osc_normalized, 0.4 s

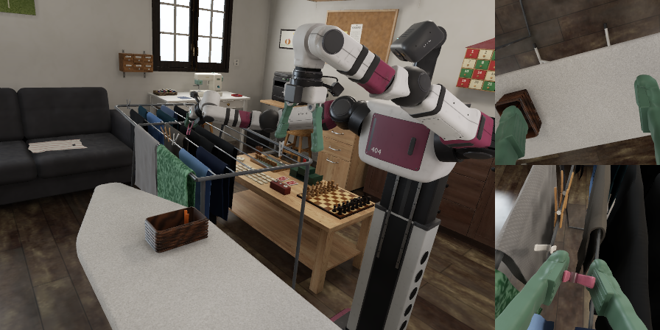R 358 -803 1058, -2 -79 -62, -99 12 -12, 18. L 527 -14 1218, 0 0 -100, 0 100 0, 100. Camera 1081 482 1413, -60 -72 -34, -79 61 8

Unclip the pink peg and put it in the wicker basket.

[0.293, -0.009, 0.220, -0.314, -0.176, 0.143, 1.00, 0.000, 0.001, 0.000, 0.000, 0.000, 0.000, -1.00]
